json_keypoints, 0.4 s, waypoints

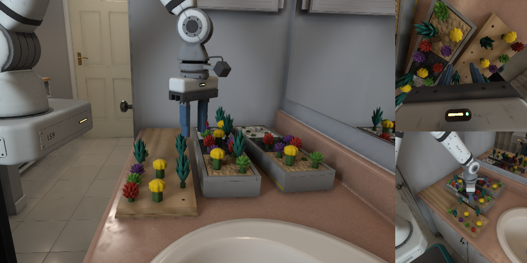R 514 -21 127, 0 1 -100, -64 -77 -1, 41. Base. Camera 577 -630 302, -8 96 -28, 100 9 2
{"arm": {"points": [513.8, -21.9, 246.5, 533.6, 2.5, 126.8, 494.6, -44.4, 126.3]}, "base": [0.0, 0.0, 0.000]}

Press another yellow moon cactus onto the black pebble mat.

{"arm": {"points": [443.1, -62.6, 242.8, 457.2, -34.8, 122.9, 429.4, -89.1, 122.6]}, "base": [0.1, 0.0, 0.000]}
